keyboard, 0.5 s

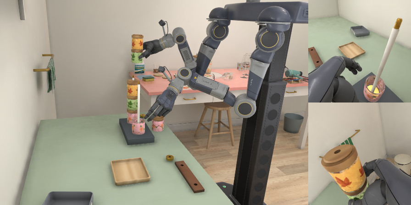R -80 213 1379, -68 58 -46, -56 0 83, 51, tips 16 13 125, 23 79 126, 7 79 125, -10 43 56, -22 42 51. L -7 424 1093, -63 78 6, 10 1 100, 75, tips 15 -2 125, 24 -91 126, 7 -92 125, -10 -41 60, -22 -41 55. Base. Camera 1344, 1 32 95, 100 -3 0

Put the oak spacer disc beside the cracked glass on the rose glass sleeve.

R> x15 L> d73 r13 w63 e10 l1 z7 thumb 0 4 0 index 0 -3 0 middle 0 -3 0 ring 0 1 5 little 1 2 4
